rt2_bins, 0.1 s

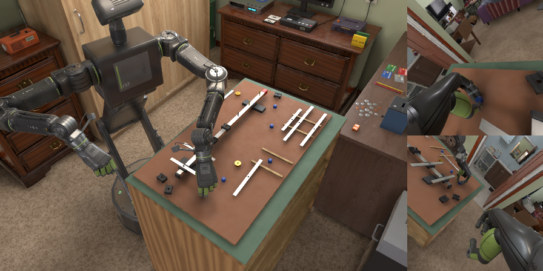R 403 -311 1012, 0 0 -100, 90 43 0, 15, tips 18 26 107, 17 68 107, 6 43 74, -10 40 66, -21 39 60. L 622 -34 889, 0 0 -100, -87 49 0, 9, tips 15 -32 124, 24 -58 126, 6 -55 125, -10 -40 62, -21 -39 56. Base. Camera 1237 -466 1926, -58 42 -70, 61 79 -3

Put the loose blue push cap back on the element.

0 128 128 128 128 128 128 215 128 128 128 128 128 128 128 128 128 128 128 128 128 128 128 128 128 129 128 128 128 255 128 128 128 128 128 128 128 128 128 128 128 128 128 128 128 128 128 128
